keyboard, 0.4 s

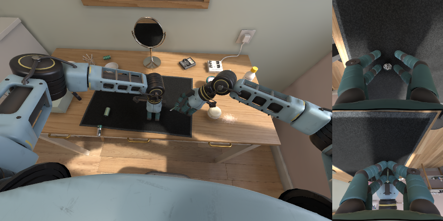R 63 517 307, -56 82 5, -10 0 -100, 0, tips 19 -7 131, 19 6 130, -19 8 131, -19 -8 131. L -59 596 322, -8 100 2, 10 -1 100, 28, tips 19 22 131, 19 -22 131, -19 -22 131, -19 22 131. Base. Head 6 60. Camera 618, 0 87 49, 100 0 0

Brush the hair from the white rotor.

L> x11 thumb 0 -7 0 index 0 6 0 middle 0 6 0 ring 0 -5 0
